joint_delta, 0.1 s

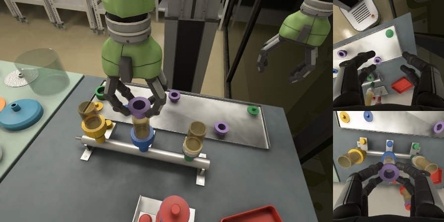R joints -3 28 54 28 125 142 41, 631 -165 244, 0 0 -100, 5 100 0, 25, tips 19 -18 146, 18 23 146, -18 24 146, -18 -20 146. L joints 0 -29 91 55 109 160 -11, 458 198 228, 1 0 -100, 51 86 0, 60, tips 18 38 146, 18 -37 146, -18 -38 147, -18 38 147. Torso joints 839. Base. Camera 879 -109 518, -65 1 -76, -4 100 4

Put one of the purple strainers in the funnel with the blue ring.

R499495494511506491508485t499507498i500490497m500489497r500509497 L500501500499500500500501t501501500i500500500m500500500r500501500 B500500500
